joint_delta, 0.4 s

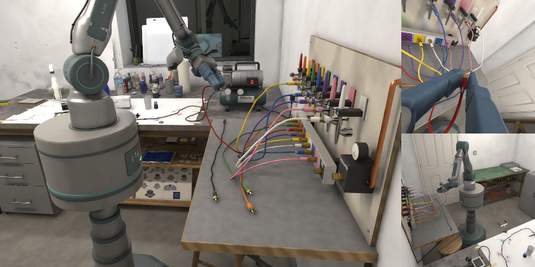R joints -40 20 131 109 -66 125, 459 81 1127, 51 -70 -50, -63 -70 34, 12. Torso joints 266. Base. Camera 543 -916 1363, -14 91 -38, 99 13 -4

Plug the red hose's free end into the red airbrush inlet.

R387525426490503439496 B500500500
